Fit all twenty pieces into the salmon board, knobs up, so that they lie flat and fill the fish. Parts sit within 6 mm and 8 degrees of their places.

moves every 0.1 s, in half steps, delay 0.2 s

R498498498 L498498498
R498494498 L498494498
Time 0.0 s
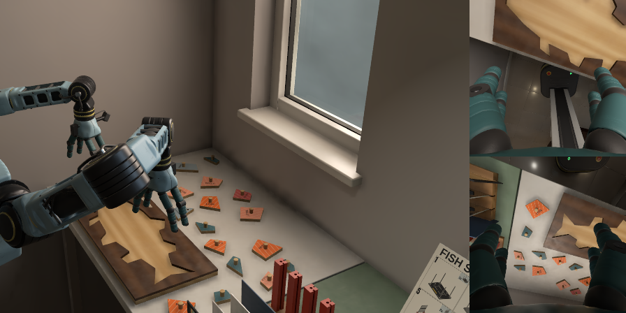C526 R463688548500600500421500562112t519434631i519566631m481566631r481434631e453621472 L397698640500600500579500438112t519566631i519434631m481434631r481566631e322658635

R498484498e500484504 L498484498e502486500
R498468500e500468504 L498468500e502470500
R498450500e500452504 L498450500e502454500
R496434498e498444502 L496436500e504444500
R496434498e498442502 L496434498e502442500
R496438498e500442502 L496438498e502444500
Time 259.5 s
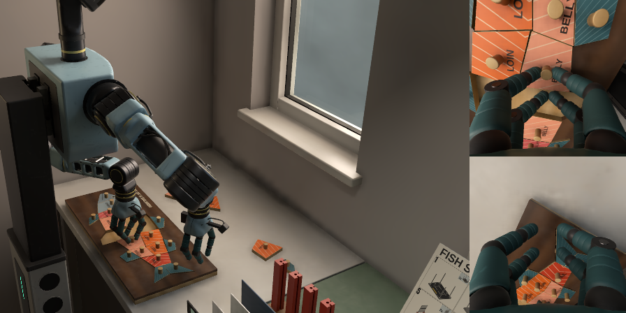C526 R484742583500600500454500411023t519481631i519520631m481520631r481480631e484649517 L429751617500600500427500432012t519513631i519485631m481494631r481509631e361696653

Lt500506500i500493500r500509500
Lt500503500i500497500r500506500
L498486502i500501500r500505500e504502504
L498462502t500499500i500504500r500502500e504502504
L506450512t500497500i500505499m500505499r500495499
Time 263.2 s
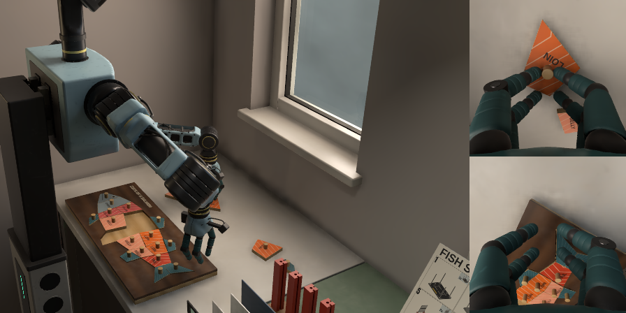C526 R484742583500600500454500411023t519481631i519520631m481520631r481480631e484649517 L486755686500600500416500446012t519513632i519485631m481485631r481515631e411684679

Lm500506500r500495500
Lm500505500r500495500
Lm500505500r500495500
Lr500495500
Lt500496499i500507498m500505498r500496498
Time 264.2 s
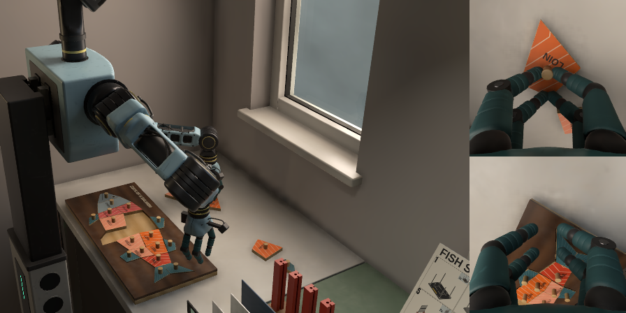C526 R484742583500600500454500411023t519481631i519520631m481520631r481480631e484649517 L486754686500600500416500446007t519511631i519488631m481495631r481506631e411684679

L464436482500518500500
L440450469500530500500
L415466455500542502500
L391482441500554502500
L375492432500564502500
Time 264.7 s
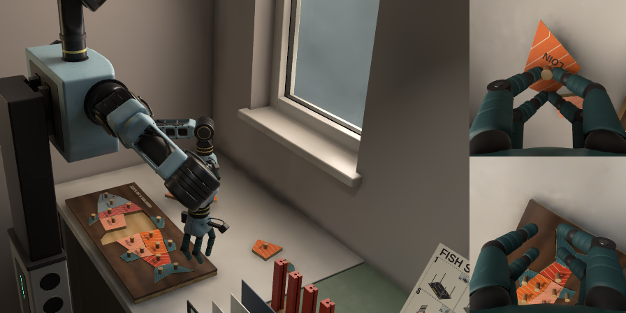C526 R484742583500600500454500411023t519481631i519520631m481520631r481480631e484649517 L481744683501600500411501454007t519511630i519488631m481495631r481506630e402689682

L365498424500570502500
L361500420498572502500
L359500418498572502500
L361500418498570502500
L371500424498566504500
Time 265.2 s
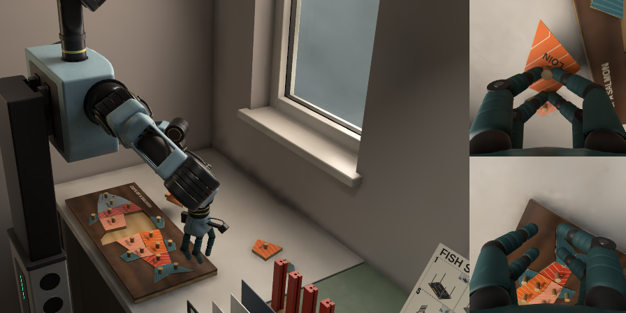C526 R484742583500600500454500411023t519481631i519520631m481520631r481480631e484649517 L457742669501600501400501496007t519511630i519488631m481495631r481506630e379694684

L387500431498558504500
L409502445498546504500
L431508459500534502500
L456522475500522502500
L472534484
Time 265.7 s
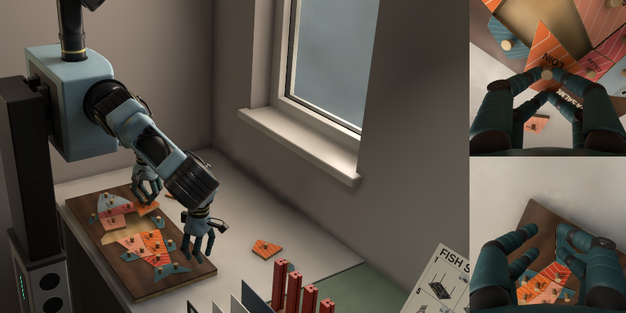C526 R484742583500600500454500411023t519481631i519520631m481520631r481480631e484649517 L435742656501600500406500535007t519511630i519488631m481495631r481506630e365693688

L486530492498506500500
hold
L496508500
hold
hold
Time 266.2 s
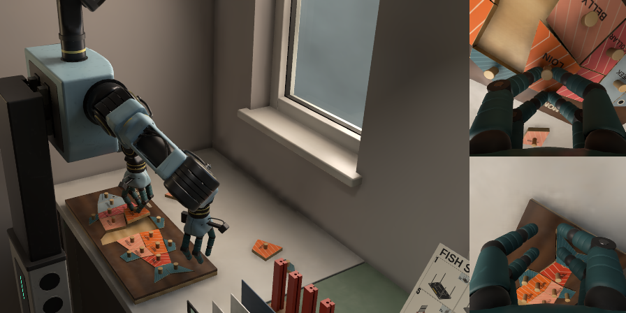C526 R484742583500600500454500411023t519481631i519520631m481520631r481480631e484649517 L431747653500600500409500542007t519511630i519488631m481495631r481506630e363692688

hold
L496496500498506504500
L496494500494508506500
L496496500492508508500
L498500500492506508500
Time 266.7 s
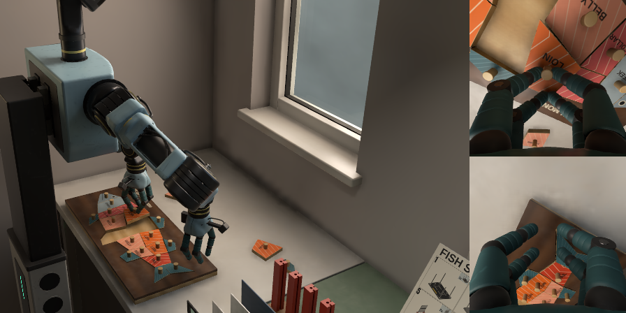C526 R484742583500600500454500411023t519481631i519520631m481520631r481480631e484649517 L431747653499600499410500544007t519511630i519488631m481495631r481506630e363692688

L498506502
L498510502
L498510500
L498506500
L500502502
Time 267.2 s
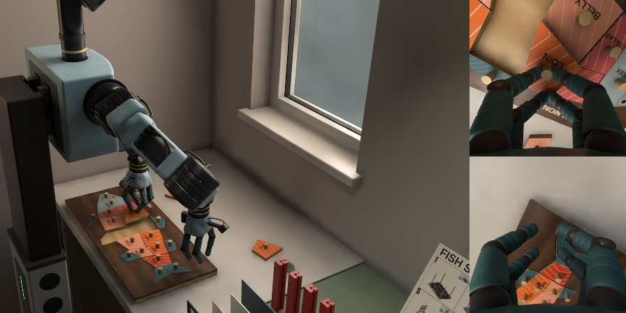C526 R484742583500600500454500411023t519481631i519520631m481520631r481480631e484649517 L431748653495600496411498546007t519511630i519488631m481495631r481506630e364692688

L502500502
L502500502
L500502502
L498506500502500496500
L496510498506500494500
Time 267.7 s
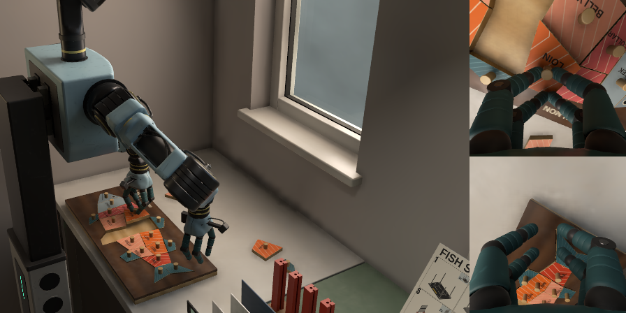C526 R484742583500600500454500411023t519481631i519520631m481520631r481480631e484649517 L431748653495600495411498546007t519511630i519488631m481495631r481506630e365692688

L494512498508500492500
L494510498508500492500
L494508500
L494506504
L494504504
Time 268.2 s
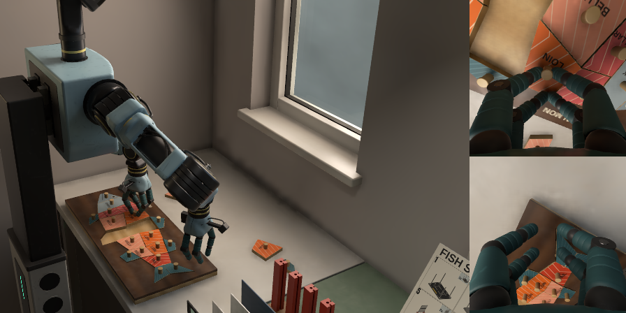C526 R484742583500600500454500411023t519481631i519520631m481520631r481480631e484649517 L431750653499600499411500546007t519511630i519488631m481495631r481506630e363692688

hold
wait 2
Lt500496498i500508497m500506497r500494497
Lt500499500i500499500m500501500r500501500
Lt500502500i500498500m500498500r500502500
Lt500504500i500496500m500496500r500504500
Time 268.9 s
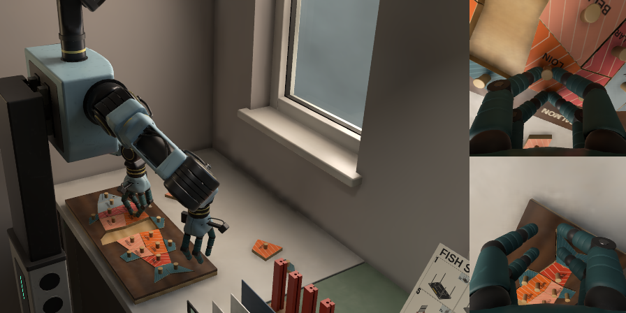C526 R484742583500600500454500411023t519481631i519520631m481520631r481480631e484649517 L430751653500600500411500546008t519511631i519488631m481495631r481507631e362692688

Lt500509500i500492500m500487500r500511500
L498500500t500509500i500492499
Lt500504500i500496500m500490500
Lr500504500
L498486500i500501500
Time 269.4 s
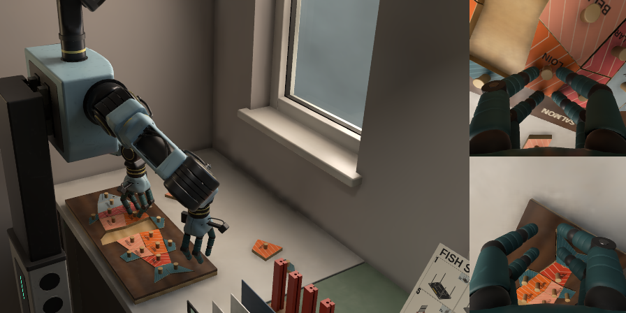C526 R484742583500600500454500411023t519481631i519520631m481520631r481480631e484649517 L430751654500600500411500546025t519520631i519479631m481484631r481517631e362692688

L498460500r500501500
L496448500i500501500
L496458500
hold
hold
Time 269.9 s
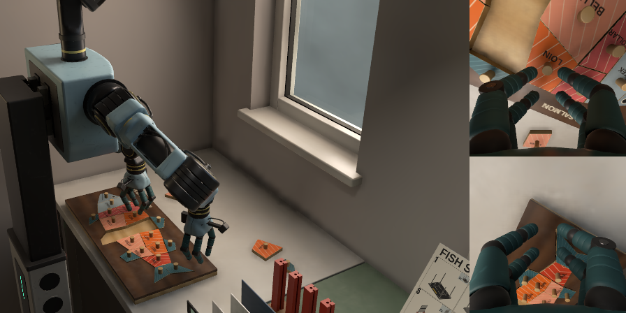C526 R484742583500600500454500411023t519481631i519520631m481520631r481480631e484649517 L430746654500600500411500546024t519520631i519480631m481480631r481519631e362692689

hold
hold
L498500500
Le490508478
Le479514452
Le469518430
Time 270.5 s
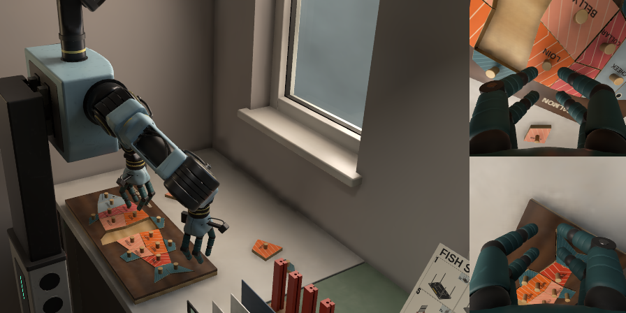C526 R484742583500600500454500411023t519481631i519520631m481520631r481480631e484649517 L430744654500600500411500546023t519520631i519480631m481480631r481519631e362692689

Le471514430
hold
hold
hold
hold
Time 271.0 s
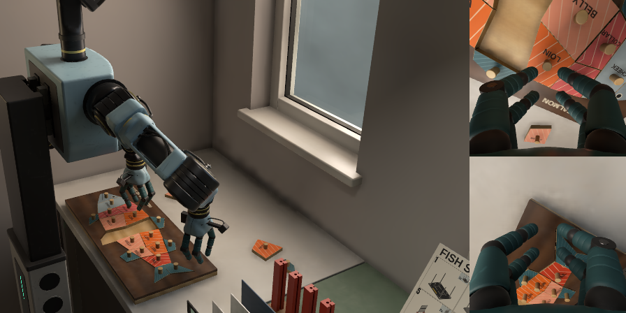C526 R484742583500600500454500411023t519481631i519520631m481520631r481480631e484649517 L430744653500600499411500546023t519520631i519480631m481480631r481519631e358694678

hold
hold
R512506512500508500500 L492492514502488498500
R532514528500518500500 L484484528502474498500
R561514549500532500500 L475484550500454498500
R583508567500544498500 L465490568500438500500
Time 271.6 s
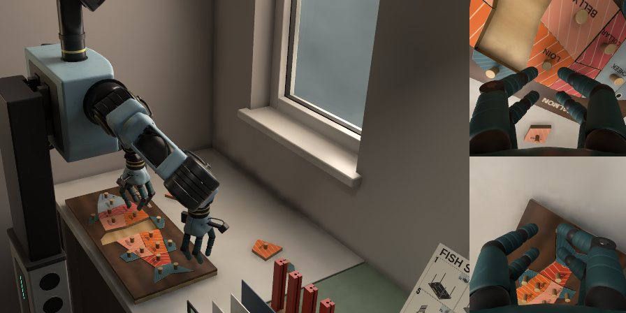C526 R485743584500600500453500412023t519481631i519520631m481520631r481480631e484650518 L430744654500600500410500544023t519520631i519480631m481480631r481519631e357694678

R603502583500556498500 L457496585500422500500
R619498595500564498500 L451500595500412500500
R627496598500568498500 L447500599500406500500
R629496600500568500500 L445500601502404500500
R625496594500564498500 L445500599502404500500
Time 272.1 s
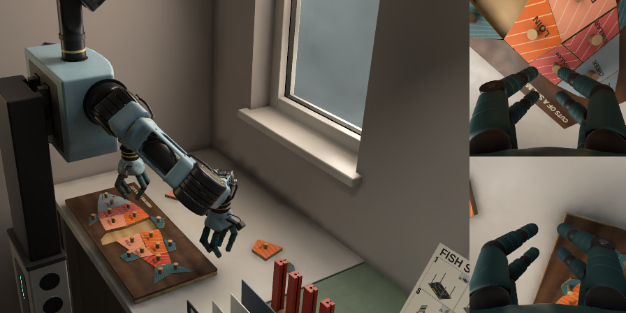C526 R503744598500600500427499432023t519481631i519520631m481520631r481480631e490660531 L423742669501600500400501499023t519520631i519480631m481480631r481519631e345690677

R615498587502560498500 L445500597502404500500e461488456
R597506571502550496500 L447500593502404500500
R577516555500542498500 L449500591500404502500
R554520539500530498500 L453500585500408502500
R536518526500520498500 L457500577502416502500
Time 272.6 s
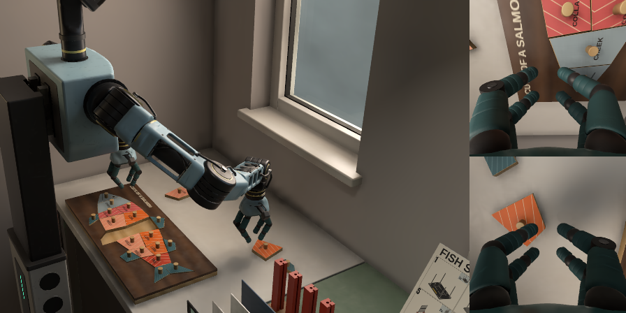C526 R526745615499600500406499467023t519481631i519520631m481520631r481480631e494667552 L413742688501600500421501438023t519520631i519480631m481480631r481519631e338688669

R520512514 L465500562502430500500
L471500548502442500500
L478500534502458500500
L486500522502472500500
R498500498500500498500
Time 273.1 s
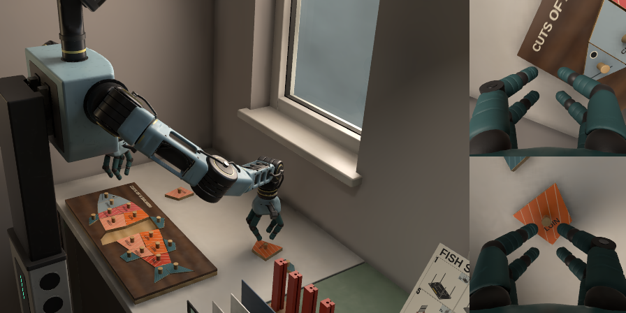C526 R533748620499600500403499478023t519481631i519520631m481520631r481480631e494668558 L406742701501600500462500408023t519520631i519480631m481480631r481519631e339689663

hold
hold
hold
hold
hold
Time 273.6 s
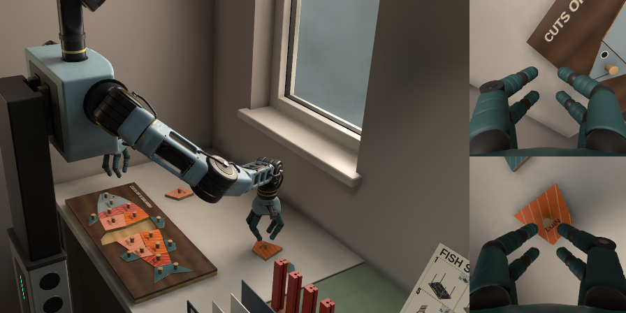C526 R533748620500600500403500478023t519481631i519520631m481520631r481480631e494668558 L405742703501600501470501405023t519520631i519480631m481480631r481519631e339689662

hold
R500498498
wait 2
R500516500
R500532500
R500540500
R498536500t500504500i500495500m500495500r500505500
hold
R498512500t500504500i500495500m500495500r500505500
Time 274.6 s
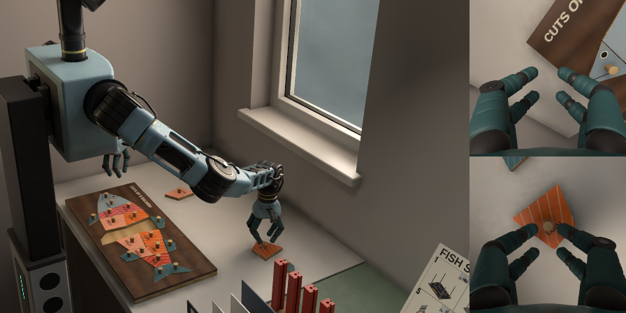C526 R533752620500600500403500478023t519481631i519519631m481520631r481480631e493670561 L405742703501600501470501405023t519520631i519480631m481480631r481519631e339689662

Rt500504500i500495500m500495500r500505500
Rt500504500i500495500m500495500r500505500
Rt500504500i500495500m500495500r500505500
Rt500499500i500500499m500495500r500505500
Rm500495500r500505500
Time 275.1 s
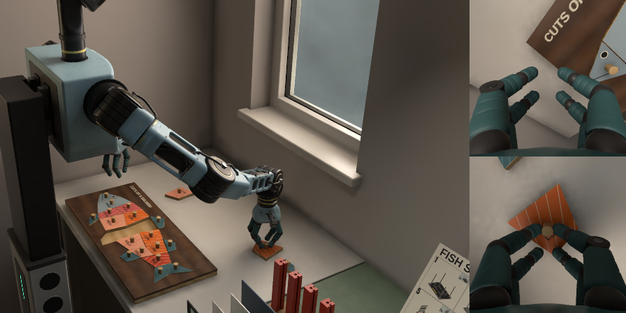C526 R533755620500600500403500478011t519487631i519513631m481512631r481488631e493671562 L405742703501600501470501405023t519520631i519480631m481480631r481519631e339689662

R498498498i500500499m500495500r500505500
Rt500501500i500499500m500499500r500501500
Rt500505498i500493498m500495497r500505497
Rt500508497i500488496m500490495r500509495
R498494500t500509497i500486495m500488494r500512494
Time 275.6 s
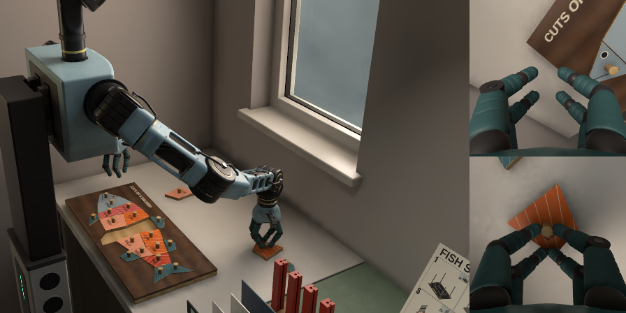C526 R533755620500600500403500478012t519486631i519513631m481507631r481492631e493671561 L405742703501600501470501405023t519520631i519480631m481480631r481519631e339689662

R496472500
R492448502500498500500i500488495
R476434504500492500500
R456436507500484500500
R422450513500474500500
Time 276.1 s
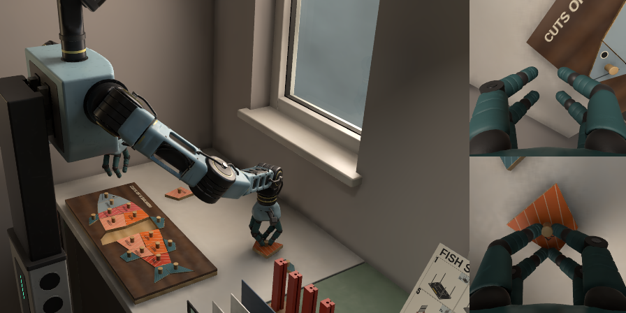C526 R533750620500600500403500477008t519488631i519511631m481506630r481494630e494669558 L405742703501600501470501405023t519520631i519480631m481480631r481519631e339689662

R392466519500462502500
R360482526500452502500
R338492530500444502500
R324498532500438502500
R318498532500436502500e488518510
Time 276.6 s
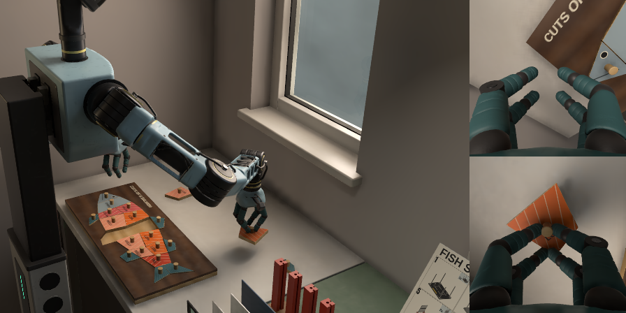C526 R515742623501600500410501457008t519488631i519511631m481506630r481494630e493669552 L405742703501600501470501405023t519520631i519480631m481480631r481519631e340689662

R316500532500436502500
R318500530500436502500
R318500530500436502500 L500500498
R320498528500436502500
R320498528500436502500
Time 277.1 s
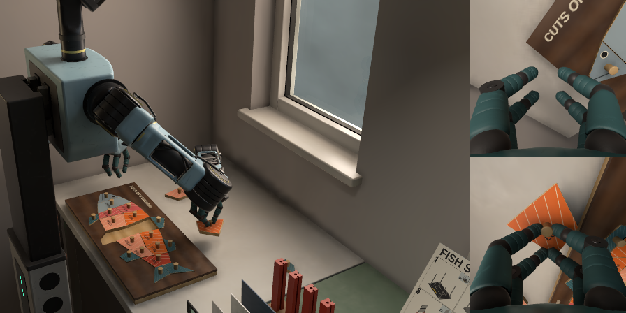C526 R480742629501600500436501423008t519488631i519511631m481506630r481494630e490673556 L405742703501600501470501405023t519520631i519480631m481480631r481519631e340689662

R326498526500438500500
R340498524500442500500
R362498522500450500500
R392500517500460502500
R420506511500470502500
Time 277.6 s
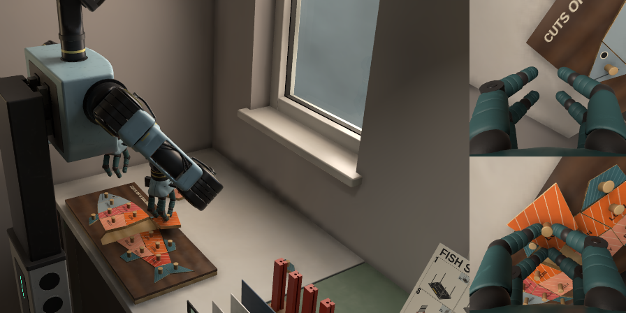C526 R447742635501600500473500404008t519488631i519511631m481506630r481494630e483680570 L405742703501600501470501405023t519520631i519480631m481480631r481519631e340689662

R448520507500480502500
R468532502
R484530500
hold
hold
